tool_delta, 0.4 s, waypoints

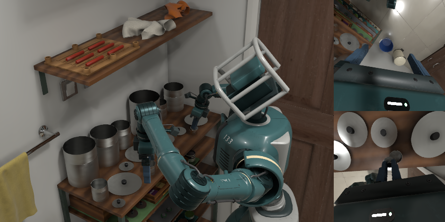R 114 1112 1770, -24 96 11, 42 0 91, 12. L -74 846 1091, 0 100 0, -7 0 -100, 110. Base. Camera 1176, -1 50 86, 100 2 0

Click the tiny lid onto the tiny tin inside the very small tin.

R505515508500478500488 L500500500 B500500500
